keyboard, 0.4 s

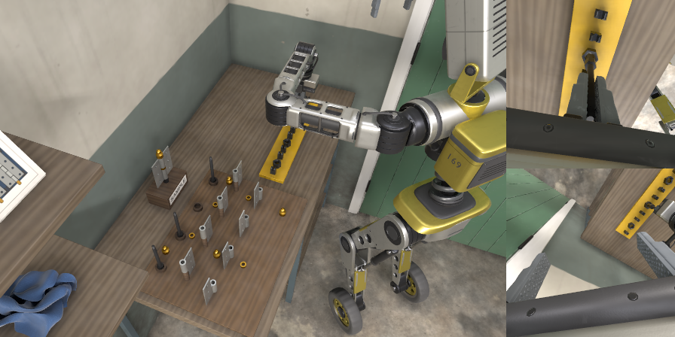R 420 605 1159, 0 100 0, -92 0 -40, 110. L 170 951 1134, 0 100 0, 93 0 -37, 9. Base. Camera 1082, 0 76 65, 100 0 0

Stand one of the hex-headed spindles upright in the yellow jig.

L> f5 w1 x9
